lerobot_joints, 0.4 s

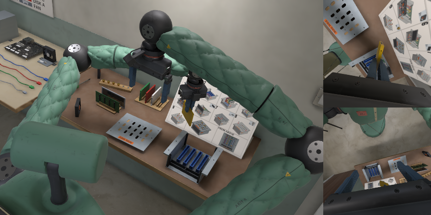R joints 132 29 -75 112 -41 105 -85, 425 1 484, 0 0 -100, 0 100 0, 110. L joints 109 26 -91 94 107 -96 -60, 770 -7 210, 0 0 -100, 78 -62 0, 6. Torso joints 504. Base. Camera -243 -410 1034, 70 37 -61, 55 -82 13
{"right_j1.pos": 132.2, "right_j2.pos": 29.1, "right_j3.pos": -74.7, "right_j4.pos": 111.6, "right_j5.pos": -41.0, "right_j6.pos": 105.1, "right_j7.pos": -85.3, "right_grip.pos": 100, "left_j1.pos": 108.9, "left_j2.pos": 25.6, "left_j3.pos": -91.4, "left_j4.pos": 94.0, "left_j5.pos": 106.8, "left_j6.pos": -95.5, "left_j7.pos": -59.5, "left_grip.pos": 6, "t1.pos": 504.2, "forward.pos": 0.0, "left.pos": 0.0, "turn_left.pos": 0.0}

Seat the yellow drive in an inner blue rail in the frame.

{"right_j1.pos": 132.1, "right_j2.pos": 29.1, "right_j3.pos": -74.7, "right_j4.pos": 111.7, "right_j5.pos": -41.0, "right_j6.pos": 105.1, "right_j7.pos": -85.3, "right_grip.pos": 100, "left_j1.pos": 105.4, "left_j2.pos": 21.6, "left_j3.pos": -88.9, "left_j4.pos": 98.4, "left_j5.pos": 104.8, "left_j6.pos": -94.5, "left_j7.pos": -87.6, "left_grip.pos": 0, "t1.pos": 504.5, "forward.pos": 0.0, "left.pos": 0.0, "turn_left.pos": 0.0}
